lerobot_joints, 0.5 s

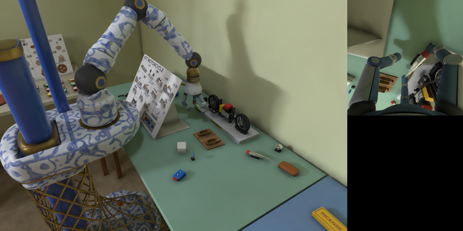R joints -29 47 -35 106 41 40 -20, 518 17 61, 1 0 -100, 98 -19 1, 76, tips 0 -19 146, 50 29 147, -54 29 147. Torso joints 573. Base. Camera -48 -833 674, 40 74 -54, 87 -49 -3
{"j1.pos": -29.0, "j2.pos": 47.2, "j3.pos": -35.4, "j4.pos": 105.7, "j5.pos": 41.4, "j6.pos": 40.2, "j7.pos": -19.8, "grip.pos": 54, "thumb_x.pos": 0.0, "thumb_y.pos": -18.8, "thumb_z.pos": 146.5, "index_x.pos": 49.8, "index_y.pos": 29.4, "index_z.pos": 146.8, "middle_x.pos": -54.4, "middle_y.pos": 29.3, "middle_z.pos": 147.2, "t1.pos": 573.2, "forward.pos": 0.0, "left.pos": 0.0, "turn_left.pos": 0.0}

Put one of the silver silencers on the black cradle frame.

{"j1.pos": -19.5, "j2.pos": 49.8, "j3.pos": -35.9, "j4.pos": 94.3, "j5.pos": 38.4, "j6.pos": 47.0, "j7.pos": -31.3, "grip.pos": 43, "thumb_x.pos": 0.0, "thumb_y.pos": -18.8, "thumb_z.pos": 146.5, "index_x.pos": 43.3, "index_y.pos": 28.4, "index_z.pos": 147.0, "middle_x.pos": -49.9, "middle_y.pos": 29.1, "middle_z.pos": 147.5, "t1.pos": 573.5, "forward.pos": 0.1, "left.pos": 0.0, "turn_left.pos": 0.0}
